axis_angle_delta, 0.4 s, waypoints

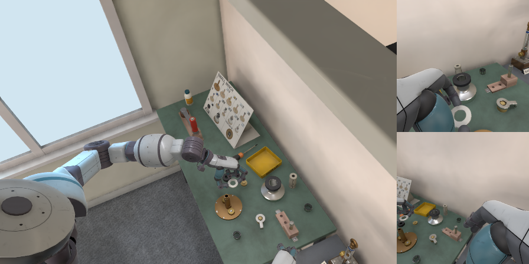R 595 -194 316, -12 46 -88, 97 26 0, 119, tips 21 -14 152, 30 130 154, 6 130 155. L 673 214 121, -3 -40 -92, -100 9 -1, 22, tips 25 -28 133, 25 -87 135, 9 -55 79. Camera 399 -511 1438, 15 62 -77, 90 -40 -15

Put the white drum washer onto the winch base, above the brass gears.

right position: 0.0 0.0 0.0; rotation: -0.79 -0.60 -0.14 0.1; thumb: 0.0 0.0 0.0
left position: -4.5 -2.9 -0.7; rotation: -0.01 0.11 -0.99 9.0; gripper: 0.7; thumb: 0.0 -0.4 -0.1; index: 0.0 0.5 -0.1; middle: 0.0 0.0 0.0
